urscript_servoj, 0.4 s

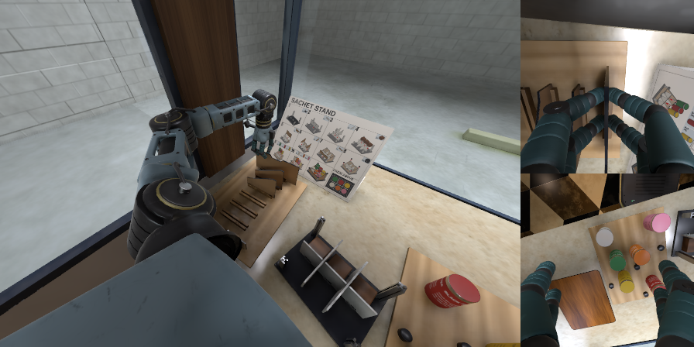R joints 9 121 16 117 -51 96 121, 343 -328 334, 0 0 -100, 0 100 0, 112, tips 19 -66 131, 19 66 131, -19 66 131, -19 -66 131. L joints 58 80 -58 80 -96 90 17, 442 541 104, -1 1 -100, 94 33 0, 0, tips 19 6 130, 19 -8 131, -19 -8 131, -19 6 131. Torso joints 625. Base. Head 55 45. Camera 99 68 568, 40 58 -71, 82 -57 0
servoj([0.1620, 2.1124, 0.2764, 2.0489, -0.8845, 1.6792, 2.1199]) # right
rq_move(0) # right
set_thumb([0.019, -0.066, 0.131]) # right
set_index([0.019, 0.066, 0.131]) # right
set_middle([-0.019, 0.066, 0.131]) # right
set_ring([-0.019, -0.066, 0.131]) # right
servoj([1.0168, 1.3953, -1.0099, 1.3918, -1.6697, 1.5724, 0.3045]) # left
rq_move(255) # left
set_thumb([0.019, 0.006, 0.130]) # left
set_index([0.019, -0.008, 0.131]) # left
set_middle([-0.019, -0.008, 0.131]) # left
set_ring([-0.019, 0.006, 0.131]) # left
set_torso([0.625])
set_base([0.000, 0.000, 0.0000])
set_head([0.9606, 0.7855])

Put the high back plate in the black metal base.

servoj([0.1640, 2.1109, 0.2749, 2.0498, -0.8853, 1.6799, 2.1200]) # right
servoj([1.0663, 1.4000, -0.9787, 1.4047, -1.6735, 1.6532, 0.3103]) # left
set_thumb([0.019, -0.012, 0.120]) # left
set_index([0.019, 0.021, 0.112]) # left
set_middle([-0.019, 0.020, 0.113]) # left
set_ring([-0.019, -0.022, 0.111]) # left
